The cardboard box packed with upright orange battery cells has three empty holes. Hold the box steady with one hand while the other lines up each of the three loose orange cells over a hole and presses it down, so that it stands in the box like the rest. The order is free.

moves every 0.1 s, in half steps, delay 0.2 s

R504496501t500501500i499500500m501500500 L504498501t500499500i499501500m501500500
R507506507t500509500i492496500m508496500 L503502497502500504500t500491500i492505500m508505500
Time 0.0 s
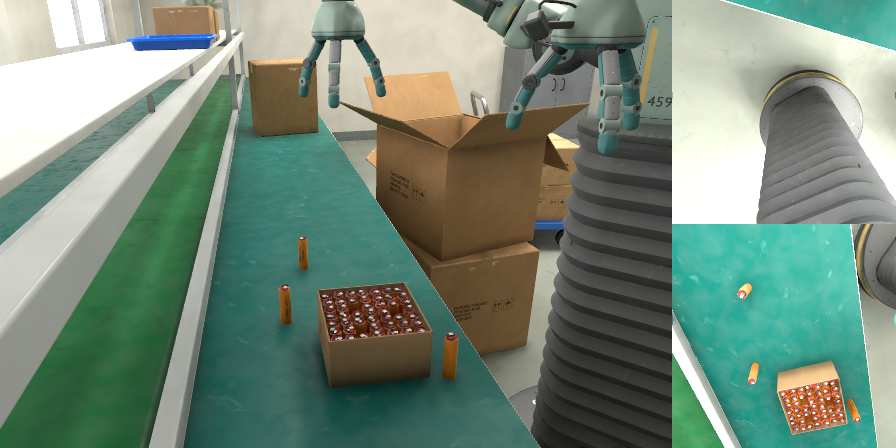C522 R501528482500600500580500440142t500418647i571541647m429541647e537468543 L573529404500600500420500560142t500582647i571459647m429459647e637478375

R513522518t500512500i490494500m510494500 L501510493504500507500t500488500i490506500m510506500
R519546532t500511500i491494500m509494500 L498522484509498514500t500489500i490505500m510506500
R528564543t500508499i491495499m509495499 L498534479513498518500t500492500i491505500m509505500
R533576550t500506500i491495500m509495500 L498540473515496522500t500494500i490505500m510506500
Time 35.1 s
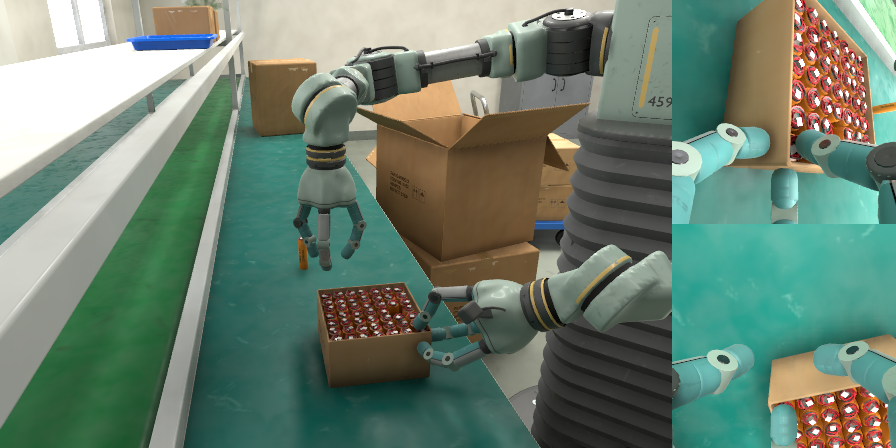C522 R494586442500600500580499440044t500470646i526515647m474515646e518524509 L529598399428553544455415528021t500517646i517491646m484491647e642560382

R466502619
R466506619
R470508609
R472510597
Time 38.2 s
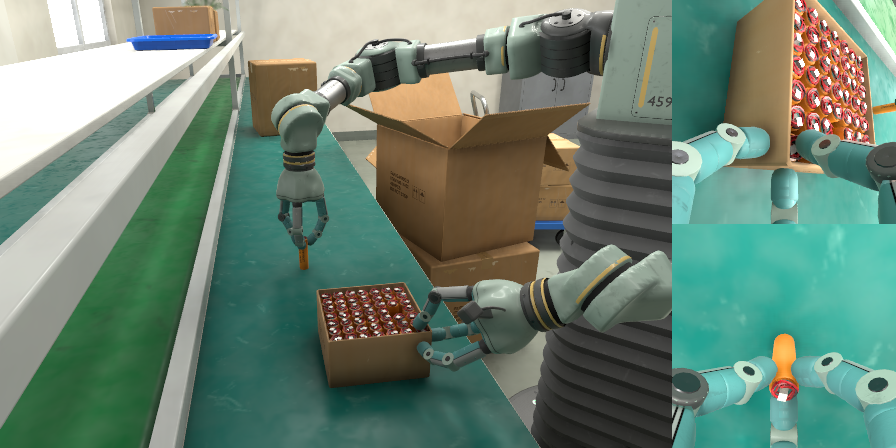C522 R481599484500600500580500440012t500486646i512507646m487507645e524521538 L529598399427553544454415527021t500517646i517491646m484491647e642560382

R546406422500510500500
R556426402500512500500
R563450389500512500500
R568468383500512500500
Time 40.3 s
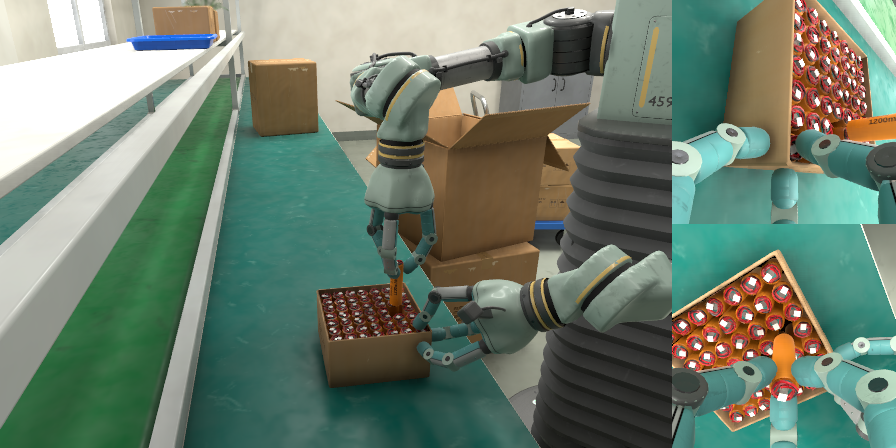C522 R520579414499600500562500421012t500486646i512507646m487507645e520526485 L529598399427553544455415527021t500517646i517491646m484491647e642560382

R503502497
R503504497
R503508497
R501508499
R503510500
R503510500
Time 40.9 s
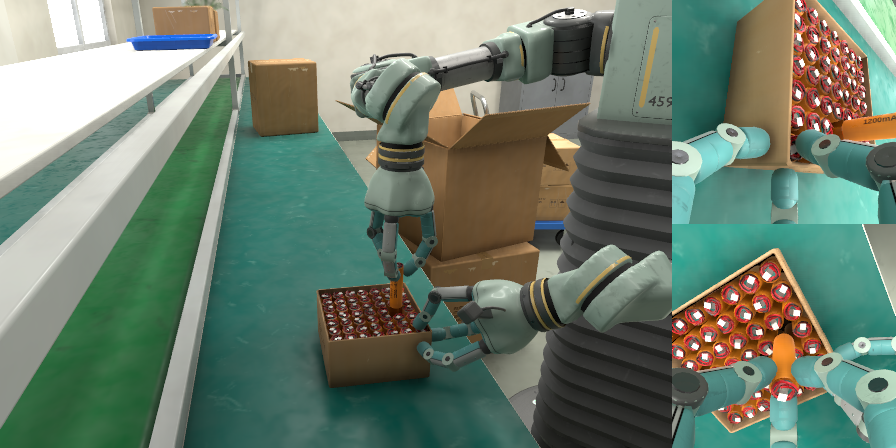C522 R520580414500600500562500421012t500486646i512507646m487507645e520526484 L529598399427553544455415527021t500517646i517491646m484491647e642560382

R504510501
R501510501
R501510501
R501510501
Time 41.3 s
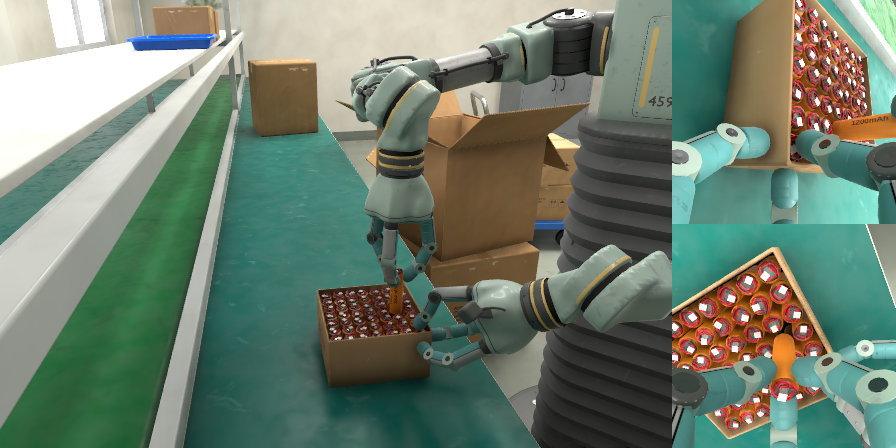C522 R520582414499600500562500422012t500486646i512507646m487507645e520528484 L529598399427553544455415527021t500517646i517491646m484491647e642560382

R503510500
R503510500
R503510500
R503512503t499511494m513490492
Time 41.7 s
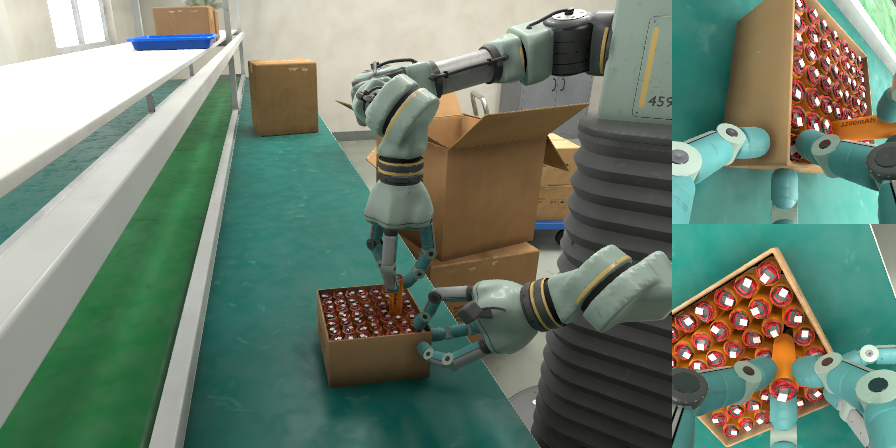C522 R520585414500600500562500421012t500486646i512507646m487507645e520529484 L529598399427553544455415527021t500517646i517491646m484491647e642560382

R503512503
R501510501
R503510500
R503510500t499512494i486491492m515490492
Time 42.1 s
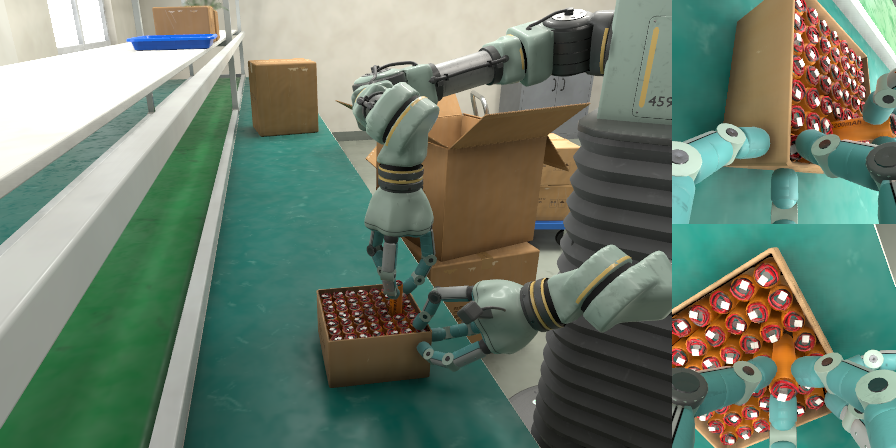C522 R520587414499600500562500421012t500486646i512507646m487507645e521530485 L529598399427553544455415527021t500517646i517491646m484491647e642560382

R503510500
R501510501
R501510501
R503510503t499511494i487492492m514491492
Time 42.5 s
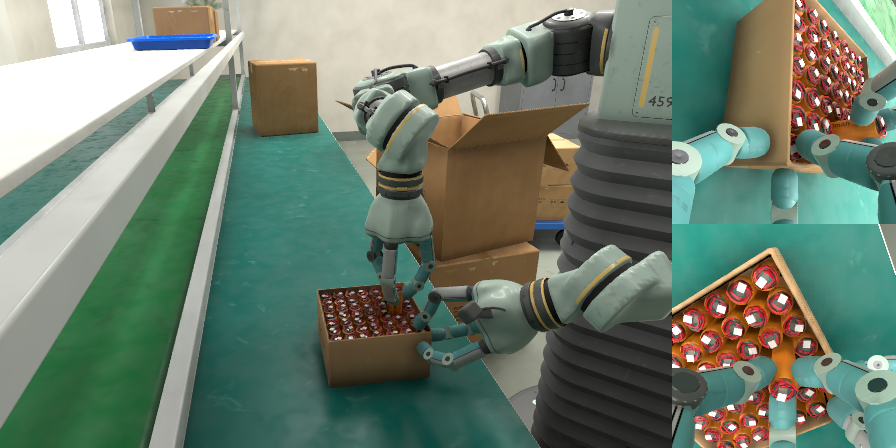C522 R520590414499600500562500421012t500486646i512507646m487506646e521532485 L529598399427553544455415527021t500517646i517491646m484491647e642560382

R503510500t499511495i488492493m513492492
R503506500t499511495
Rt499511495i489492493
Rt499511495i489493493m512492493
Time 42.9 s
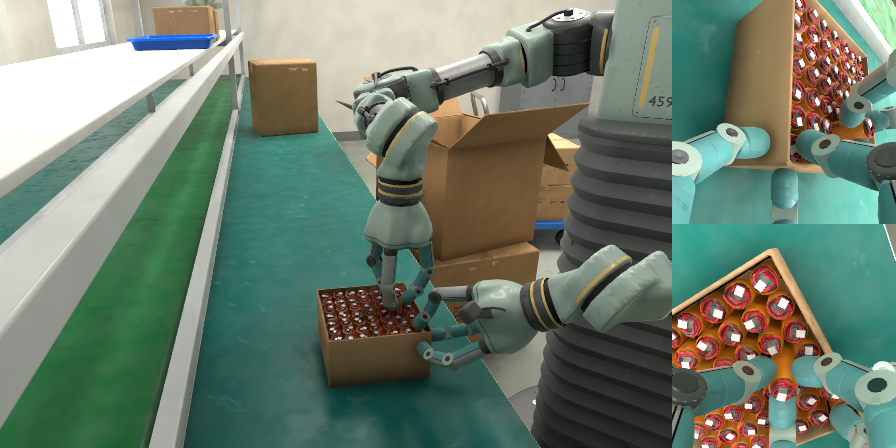C522 R520592414500600500562500421012t500486646i512507646m487506646e521533485 L529598399427553544455415527021t500517646i517491646m484491647e642560382

Rt499510495
Rt499510495i489493494m511493493
Rt499511495
Rt499507497i493496496m508495496
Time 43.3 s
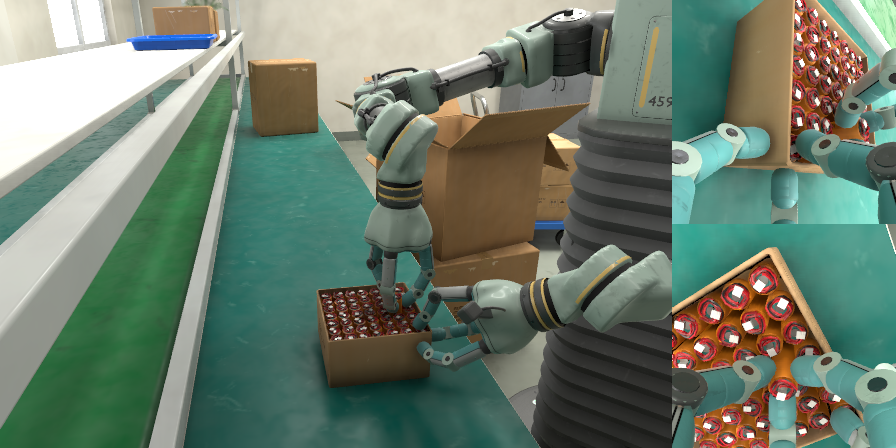C522 R520593414499600500562500421013t500485646i512507646m487506646e521533485 L529598399427553544455415527021t500517646i517491646m484491647e642560382

Rt500502499i498499499m502499499
Rt500499500i501500500m499500500
Rt500497500i502501500m498501500
Rt500496500i503501500m497501500
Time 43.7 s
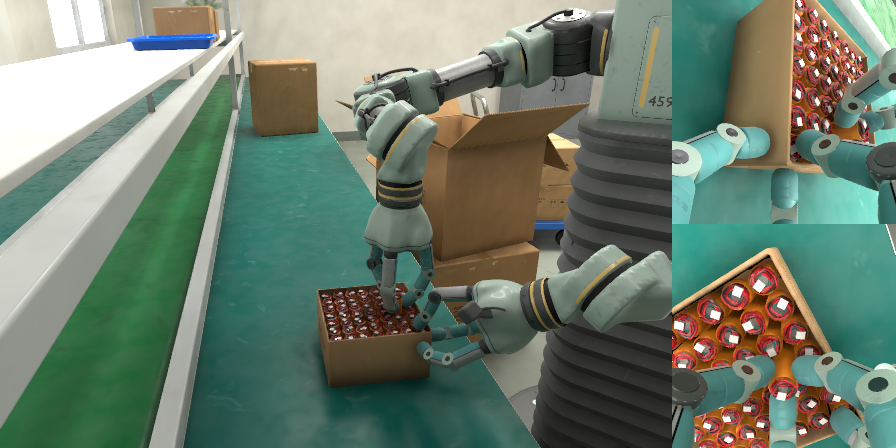C522 R520593414499600500562500421014t500485646i513507646m486507646e521533485 L529598399427553544455415527021t500517646i517491646m484491647e642560382

Ri503502500m497501500
Rt500498500i503502500m498502500
Rt500498500m498502500
Ri502501500
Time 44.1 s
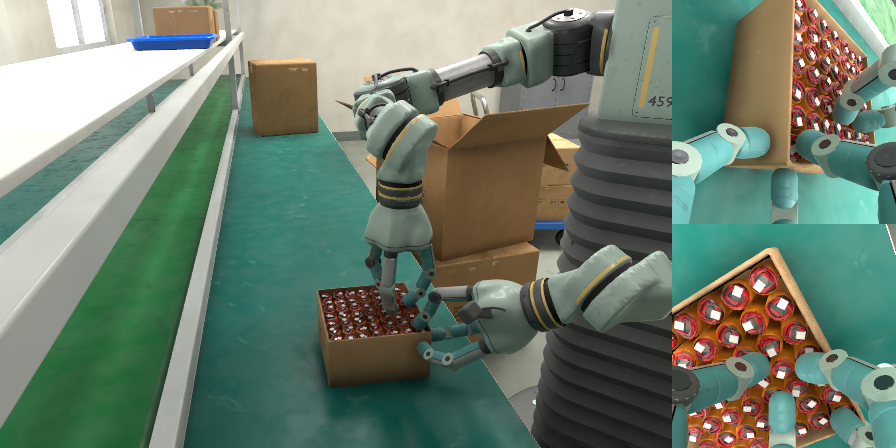C522 R520592414499600500562500421021t500481646i516509646m483508646e521533485 L529598399427553544455415527021t500517646i517491646m484491647e642560382

hold
Ri501501500
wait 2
Rt500501500i499500500m501500500
Rt500504500i496498500m504499500
hold
Rt500504500m504498500
Rt500504500i496498500m503498500
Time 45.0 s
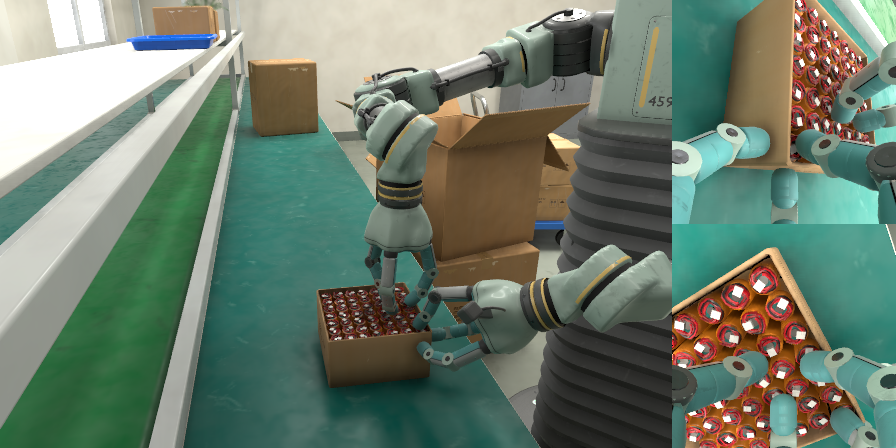C522 R520592414499600500562500421024t500480646i517510646m483510646e521533485 L529598399427553544455415527021t500517646i517491646m484491647e642560382

Rt500504500i496498500m503498500
Rt500504500i496498500m504498500
R501498501t500504500i496497500m504498500
Rt500504500i496497500m504498500
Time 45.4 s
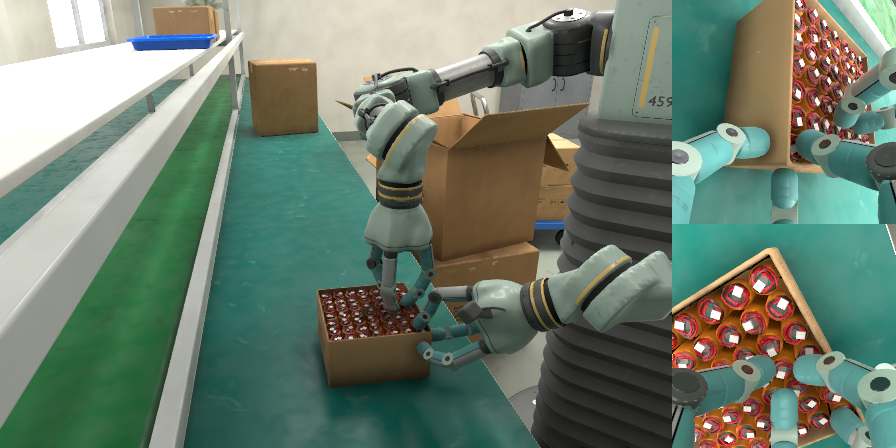C522 R520592414499600500562500421014t500486646i513508646m487508646e521533485 L529598399427553544455415527021t500517646i517491646m484491647e642560382

Rt500504500i496497500m504497500
Rt500504500i496498500m504497500
Rt500504500i496498500m504497500
Rt500505500i496498500m504497500
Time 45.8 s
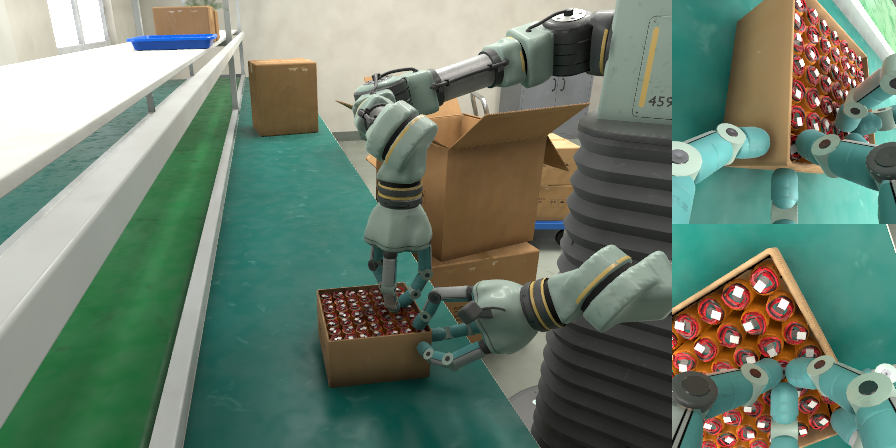C522 R519593414499600500562500421004t500491646i508505647m491505646e521533485 L529598399427553544455415527021t500517646i517491646m484491647e642560382

Rt500504498i494497497m505497497
Rt500505497i493496496m506496496
Rt500505497m507496496
R503498503t500505498
R503500503
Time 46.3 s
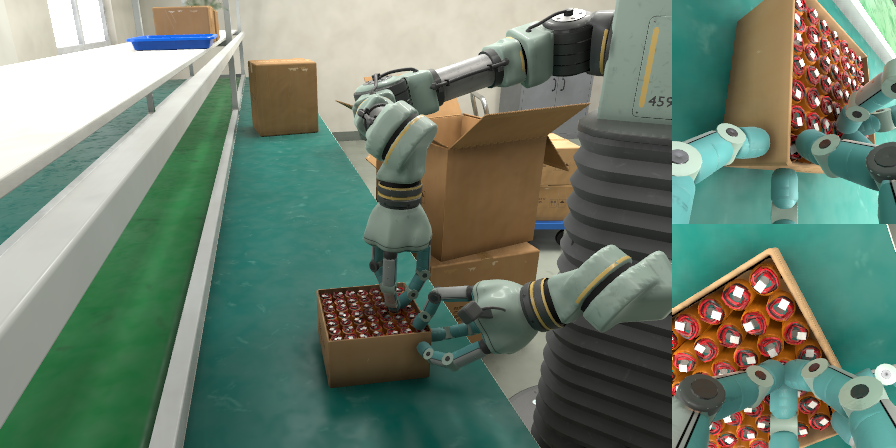C522 R519593414499600500562500421000t500493647i506504647m493504647e521533485 L529598399427553544455415527021t500517646i517491646m484491647e642560382

R501502501
R503502500
R503502500
hold
Rt500506497i493496496
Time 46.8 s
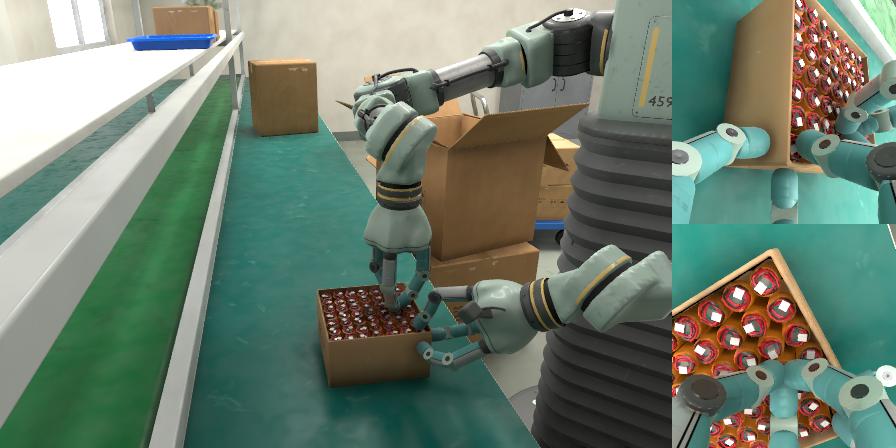C522 R519593414499600500562500421000t500493647i506504647m493504647e521534485 L529598399427553544455415527021t500517646i517491646m484491647e642560382

Rt500512494i485492491m514492491
Rt500517490i479488485m521488485
Rt500518490i478487484m522487484
hold
R501498501t500516490i480488485m520489485 Lt500498499i497502499m505503498
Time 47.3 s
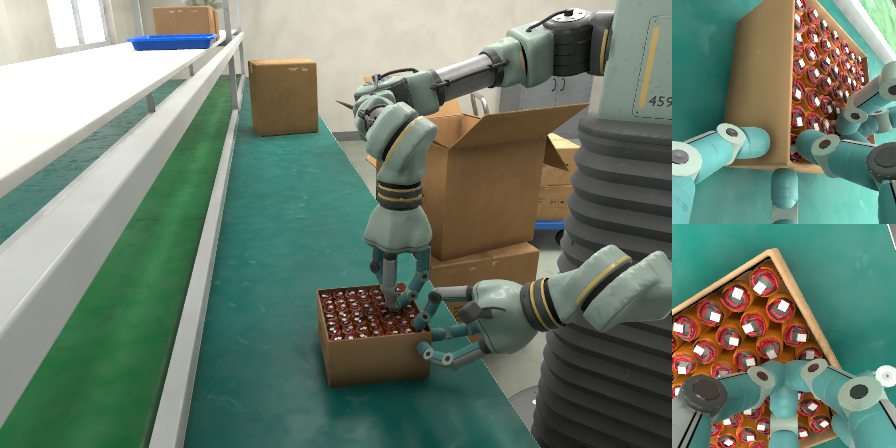C522 R520593414499600500562500421000t500494647i505503647m494503647e521534485 L529598399427553544455415527021t500517646i517491646m484491647e642560382

R501488501t500504495i491495492m508495492 Lt500499500i499500500m501501500
R501472501t500487499i510506498m490506498 L503496503t500501500i501499500m499499500
R503448503t500478501i520511500m480511500 L508490500t500503500i502499500m498499500
R505432510t500481501i520512501 L517484494t500504500i504498500m496498500
R506422522t500486501i514508502m486508502 L531470485t500506500i505497500m494497500e525502479
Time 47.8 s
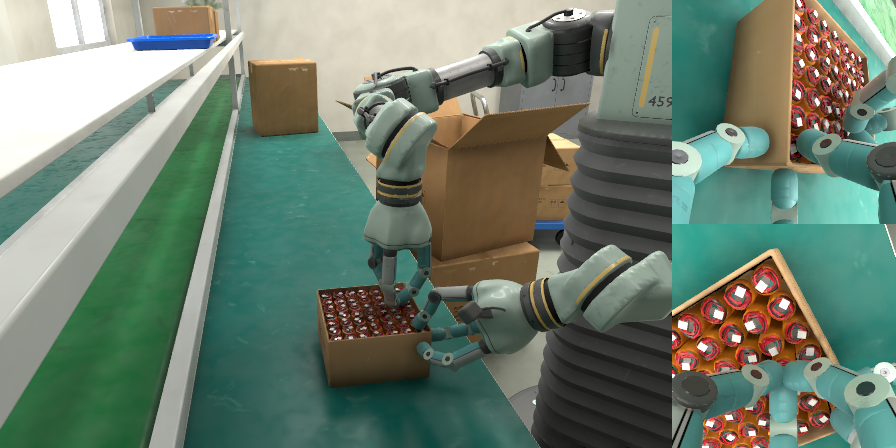C522 R519591414499600500562500421005t500488645i508505644m491505644e521533485 L529598399427553544455415527022t500518646i518490646m484491647e642560382

R508422535 L542460479t500514500i512493500m488493500
R510430551t500497500 L550450473t500518500i515491501m484491500
R510442562 L554448471i512493501m487492500
R511460568 L553448470t500508500
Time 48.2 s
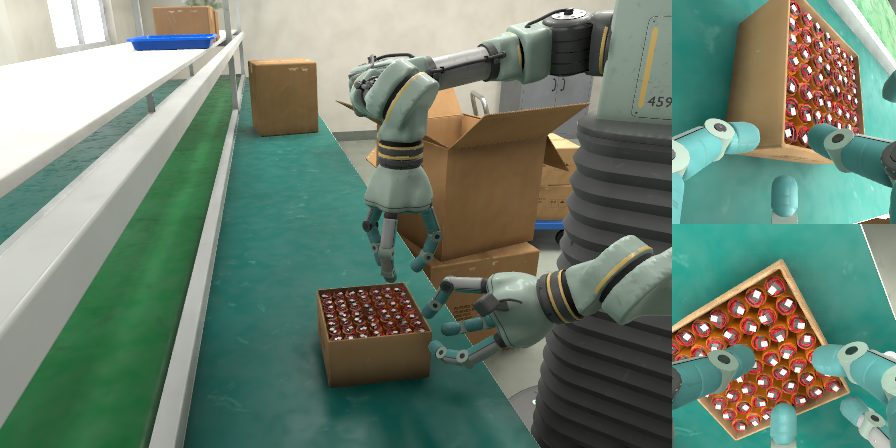C522 R520578418499600500562500421043t500470647i525515647m474515647e519526488 L534594396427553544455415527042t500529646i526486646m475486647e646560379

R511474565501500499500 L547454476
R509484552 L536462482i501499500
R507488537 L526474486
R505492521 L515484492
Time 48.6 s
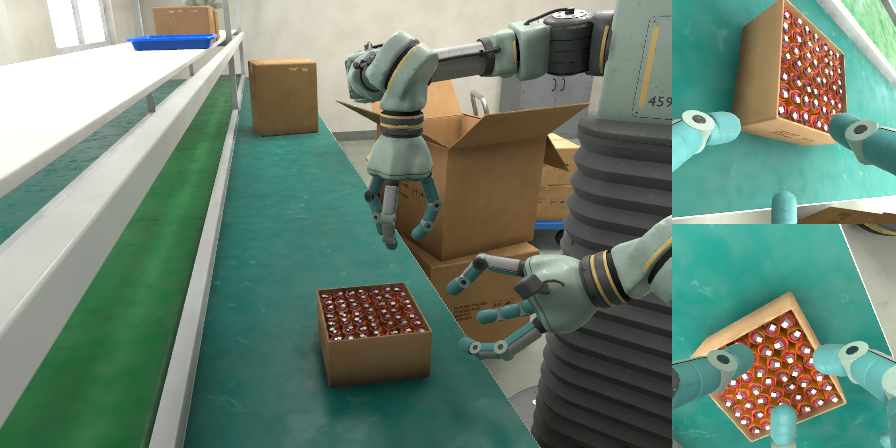C522 R521572429499600500562500422044t500470647i526515647m474515647e517522498 L542585391427553543455415528064t500540646i535481647m465480647e655558371

hold
hold
hold
hold
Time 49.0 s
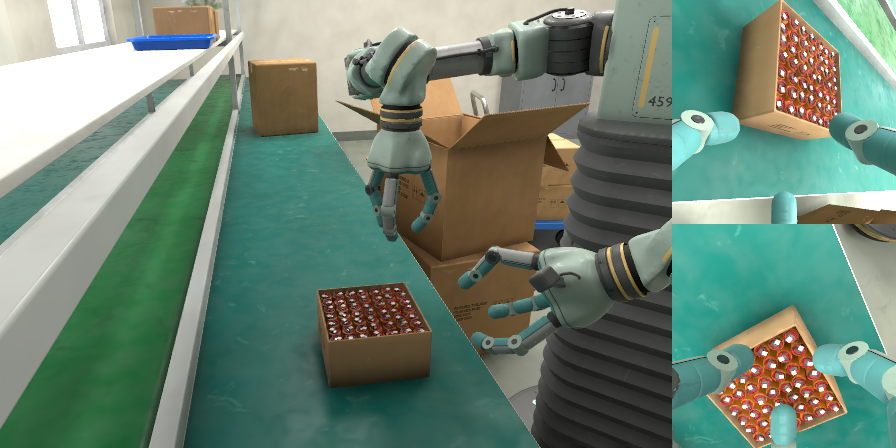C522 R522571433500600500562500422044t500470647i526515647m474515647e517521502 L544583390427553544455415527065t500540646i535480647m465480647e658557369

hold
hold
hold
hold
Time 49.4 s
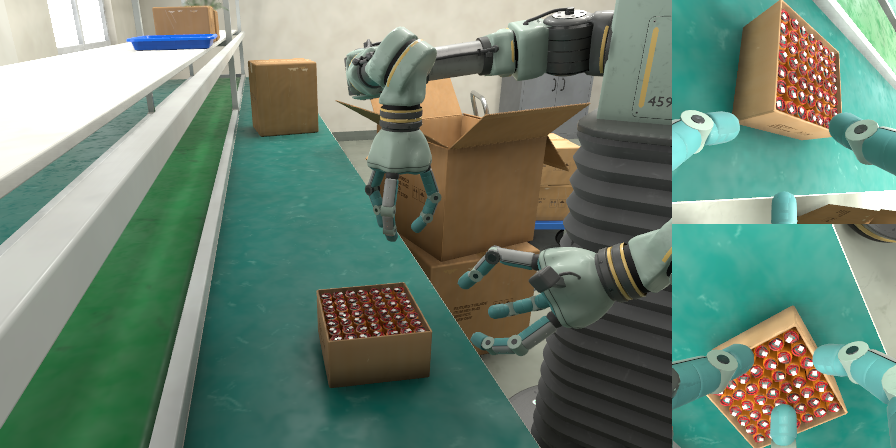C522 R522571433500600500562500422044t500470647i526515647m474515647e517521502 L544583390427553544455415527065t500540646i535480647m465480647e658557369

hold
hold
hold
hold
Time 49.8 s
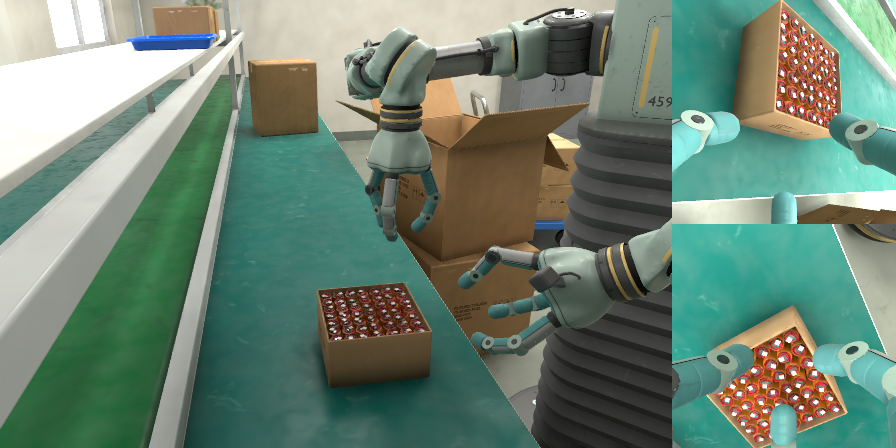C522 R522571433500600500562500422044t500470647i526515647m474515647e517521502 L544583390427553544455415527065t500540646i535480647m465480647e658557369

done
